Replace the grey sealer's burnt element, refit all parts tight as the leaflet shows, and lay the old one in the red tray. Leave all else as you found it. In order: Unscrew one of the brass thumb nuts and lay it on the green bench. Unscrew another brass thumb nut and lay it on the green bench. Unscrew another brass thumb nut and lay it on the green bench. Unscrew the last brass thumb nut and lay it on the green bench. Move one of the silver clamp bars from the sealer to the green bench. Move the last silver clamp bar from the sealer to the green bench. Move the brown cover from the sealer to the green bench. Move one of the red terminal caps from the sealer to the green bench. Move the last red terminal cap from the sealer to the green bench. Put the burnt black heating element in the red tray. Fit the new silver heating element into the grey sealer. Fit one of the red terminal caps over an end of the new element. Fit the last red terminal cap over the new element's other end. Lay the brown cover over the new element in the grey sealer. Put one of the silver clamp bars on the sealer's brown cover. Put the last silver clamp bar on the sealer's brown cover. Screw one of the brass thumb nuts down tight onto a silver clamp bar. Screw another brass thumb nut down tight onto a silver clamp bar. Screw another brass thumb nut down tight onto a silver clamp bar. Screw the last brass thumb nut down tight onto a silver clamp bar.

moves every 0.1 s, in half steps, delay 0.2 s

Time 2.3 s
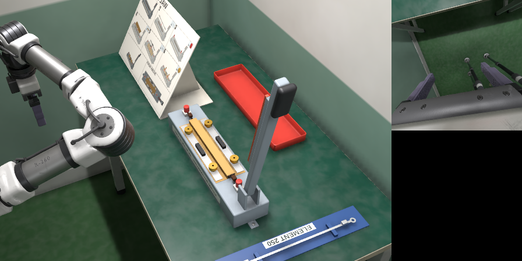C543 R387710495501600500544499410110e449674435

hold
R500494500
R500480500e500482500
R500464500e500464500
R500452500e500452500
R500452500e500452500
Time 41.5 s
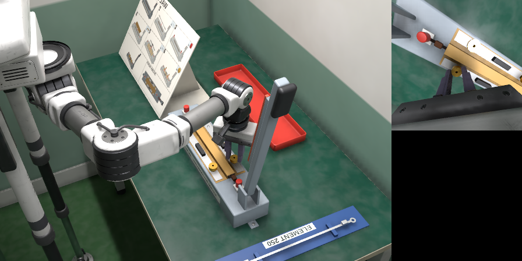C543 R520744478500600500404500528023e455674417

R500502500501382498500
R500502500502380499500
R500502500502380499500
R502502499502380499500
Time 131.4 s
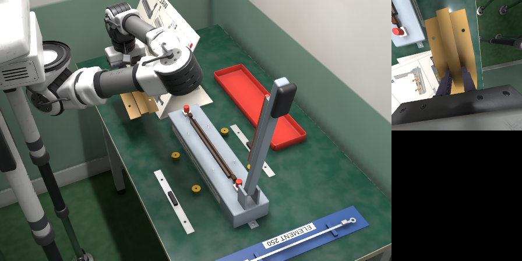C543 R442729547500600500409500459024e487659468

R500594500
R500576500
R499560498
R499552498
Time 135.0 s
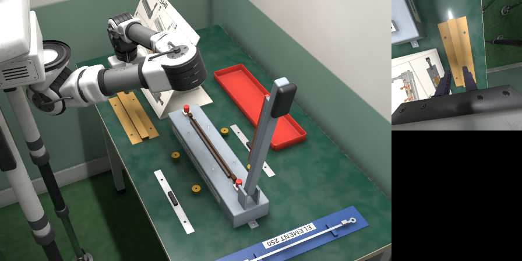C543 R446737546501600497409500459028e489663471

R573500413498500499500
R574502410498500499500
R574500410497500497500
R573500413497500497500
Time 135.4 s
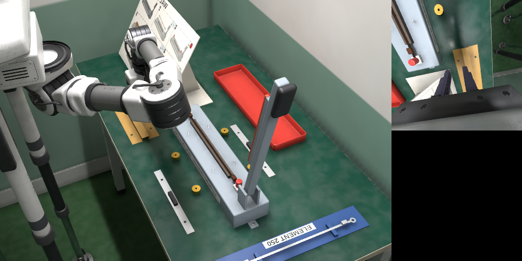C543 R460737528501600496409500459028e478666444

R573500413
R572502411496500499500
R572500411
R573500413498500499500
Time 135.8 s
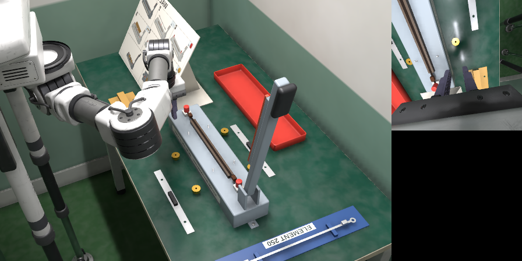C543 R475737510503600495409500459028e463668425

R573500413497500497500
R573500413
R573500413496500499500
R572502411496500499500
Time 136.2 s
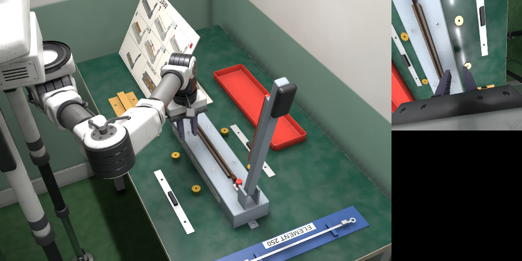C543 R490737493503600493409500459028e451670416

R571502411
R571500413497500497500e482516486
R572500415e489514491
R565500421
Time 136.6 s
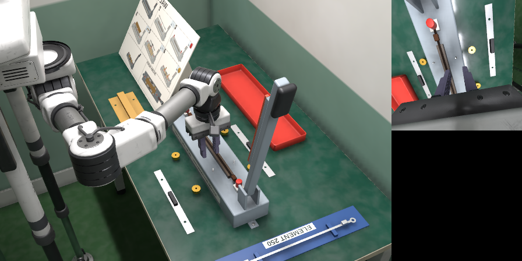C543 R504737475503600491409499459028e445671412

R556500432498500499500
R540500451
R527500470498500499500
R513500486
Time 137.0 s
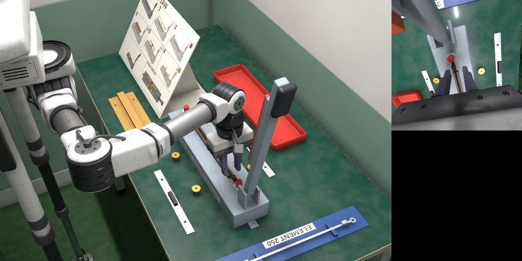C543 R517737459504599490409500459028e444673411

hold
hold
hold
hold
hold
